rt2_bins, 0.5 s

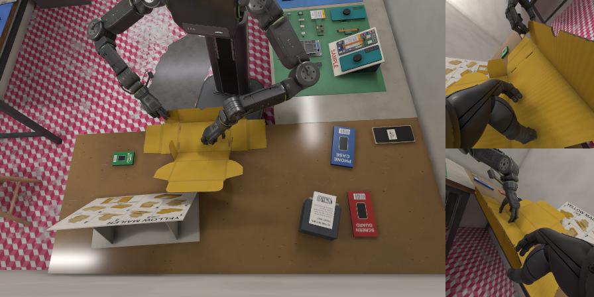R 447 -124 47, 4 29 -95, 62 74 26, 32, tips 12 17 104, 20 62 105, 5 62 105, -8 34 55, -18 33 50. L 506 112 15, 13 6 -99, -49 87 -1, 60, tips 13 -3 104, 20 -75 105, 6 -76 105, -8 -34 55, -18 -33 50. Base. Camera 935 374 1089, -34 -19 -92, -25 96 -11

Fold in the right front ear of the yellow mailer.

0 161 161 133 98 114 146 153 128 127 128 128 129 127 128 128 128 128 128 128 128 128 128 128 128 128 128 128 128 61 128 128 128 128 128 128 128 128 128 128 128 128 128 128 128 128 128 128
